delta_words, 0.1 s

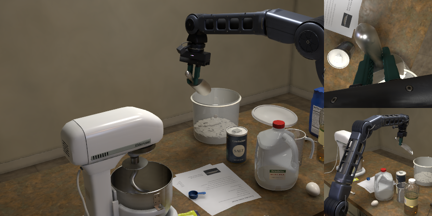R 98 551 1629, -12 99 -6, -83 -7 55, 17. Camera 891, -2 38 93, 100 4 0

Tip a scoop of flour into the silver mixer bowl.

R right 40 up 13 away 45 tipnear 7 ccw 1 tipleft 6 close 17
